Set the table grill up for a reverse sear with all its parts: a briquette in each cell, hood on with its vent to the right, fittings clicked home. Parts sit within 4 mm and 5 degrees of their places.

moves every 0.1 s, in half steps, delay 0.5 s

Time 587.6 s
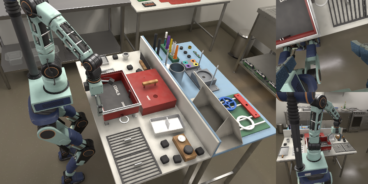C544 R463730459500600500534500406133e397616495

R529508620502520499500
R527506619504520498500
R522506619504520498500
R518508620502520499500
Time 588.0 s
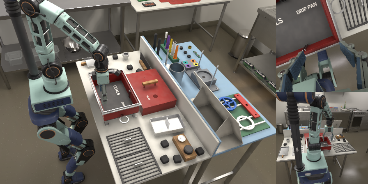C544 R470732482500600500521500402079e398615496

R513508624502520499500
R511508623504520498500
R509508620504520500500
R511506621503520501500
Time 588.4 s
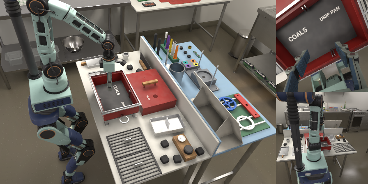C544 R476733508500600499505499400072e403616501

R514508621502520499500
R515508623502520499500
R519508621502520499500
R521508622502520499500
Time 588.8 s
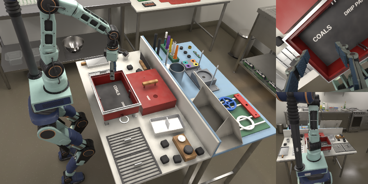C544 R479735534500600499490499401072e411617509

R521508622504520498500
R522508619504520498500
R522508619502520499500
R524508618502520499500e527548576
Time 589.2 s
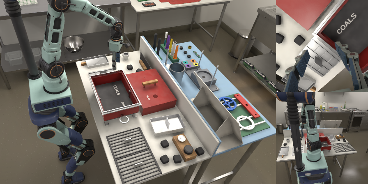C544 R482737561500600499475499403072e420621522

R525508620502520499500e526556579
R523508617502520499500e526562575
R523512617504520498500
R520524616504520498500
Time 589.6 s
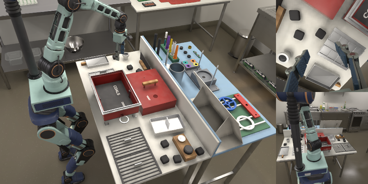C544 R487738587500600499460499408072e428629537

R519542605502518499500
R515566576502512499500
R511580542502506499500
R506568515
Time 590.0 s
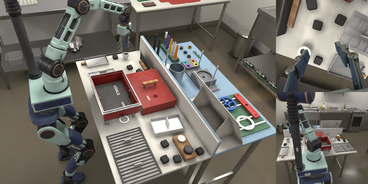C544 R492740614500600499446499416072e434643555

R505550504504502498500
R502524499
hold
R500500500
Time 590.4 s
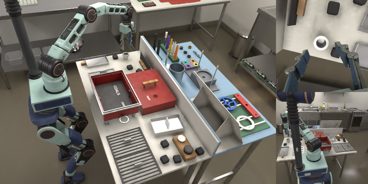C544 R495753631500600498438499422072e440662567

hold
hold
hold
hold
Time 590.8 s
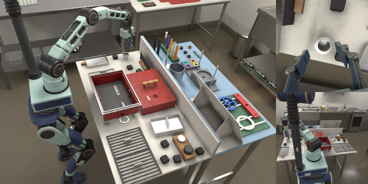C544 R496760631500600500437500422072e440664568

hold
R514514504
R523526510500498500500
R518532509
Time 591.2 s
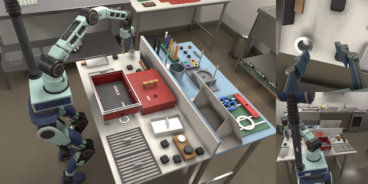C544 R496760631500600500437500422072e440664568

R506528503
R500522500500500500500
R500514500500500500460
R499516498498500501460
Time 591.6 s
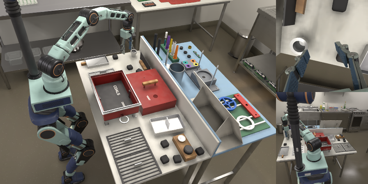C544 R498763632500600500438500422072e442668569

R500514496498500501460
R502512495498500501460
R499502498498500501460
R498498501498500501468
